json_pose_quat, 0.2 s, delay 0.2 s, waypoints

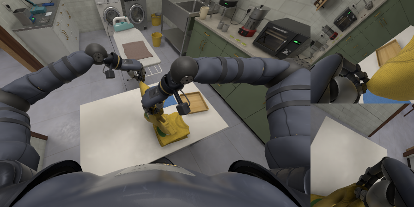R 333 2 351, 5 -12 -99, -7 99 -13, 0, tips 18 45 122, 21 60 126, 4 56 125, -13 51 122, -28 53 109. L 521 80 352, 8 -19 -98, -37 90 -21, 0, tips 14 -50 121, 24 -57 126, 4 -52 124, -13 -49 122, -28 -50 109. Base. Head 0 57. Camera 120 0 745, 54 0 -84, 0 -100 0
{"right": {"position": [0.333, 0.002, 0.351], "rotation": [0.024, -0.037, 0.997, -0.063], "gripper": 0.000, "thumb": [0.018, 0.045, 0.122], "index": [0.021, 0.060, 0.126], "middle": [0.004, 0.056, 0.125], "ring": [-0.013, 0.051, 0.122], "little": [-0.028, 0.053, 0.109]}, "left": {"position": [0.521, 0.080, 0.352], "rotation": [0.021, -0.194, 0.976, -0.101], "gripper": 0.000, "thumb": [0.014, -0.050, 0.121], "index": [0.024, -0.057, 0.126], "middle": [0.004, -0.052, 0.124], "ring": [-0.013, -0.049, 0.122], "little": [-0.028, -0.050, 0.109]}, "base": [0.000, 0.000, 0.000], "head": [0.001, 0.999]}

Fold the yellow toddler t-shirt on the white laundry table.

{"right": {"position": [0.343, 0.012, 0.391], "rotation": [0.024, -0.036, 0.997, -0.064], "thumb": [0.019, 0.067, 0.111], "index": [0.020, 0.041, 0.119], "middle": [0.004, 0.049, 0.121], "little": [-0.028, 0.055, 0.109]}, "left": {"position": [0.531, 0.090, 0.392], "rotation": [0.018, -0.194, 0.976, -0.100], "thumb": [0.019, -0.068, 0.111], "index": [0.020, -0.039, 0.118], "middle": [0.004, -0.047, 0.121], "little": [-0.028, -0.051, 0.109]}, "head": [-0.002, 0.999]}
